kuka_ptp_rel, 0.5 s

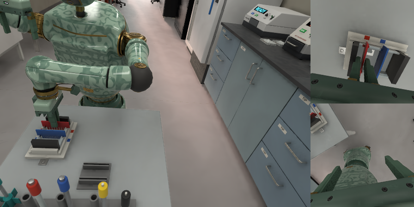R joints 139 40 -67 125 -97 138 -135, 341 -153 276, 0 0 -100, 0 -100 0, 110. L joints 112 25 -89 100 -125 113 -36, 535 81 55, 1 1 -100, 96 27 1, 10. Torso joints 143. Base. Camera 955 480 559, -79 -10 -60, -22 97 13

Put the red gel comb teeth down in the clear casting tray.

L: PTP_REL {A1 7.31, A2 0.11, A3 2.00, A4 0.16, A5 4.46, A6 5.58, A7 -2.29}
L: GRIP(44.1)
